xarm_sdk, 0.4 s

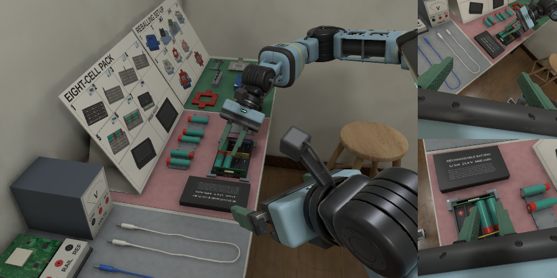R 592 -32 54, 28 66 -70, 96 -14 26, 27. L 459 350 272, 45 -67 -59, -79 -61 9, 110. Base. Camera 468 725 634, 18 -79 -58, -98 -21 -2
right.set_servo_cartesian([591.8, -32.3, 53.8, 159.6, -42.0, 95.8])
right.set_gripper_position(209)
left.set_servo_cartesian([459.4, 349.6, 272.2, 171.4, -53.1, -45.1])
left.set_gripper_position(850)
base.move(0.0, 0.0, 0.0)

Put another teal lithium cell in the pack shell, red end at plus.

right.set_servo_cartesian([616.6, -34.3, 61.9, 162.9, -44.4, 76.3])
left.set_servo_cartesian([459.6, 349.6, 272.1, 171.4, -53.1, -45.1])
base.move(0.0, -0.1, 0.0)
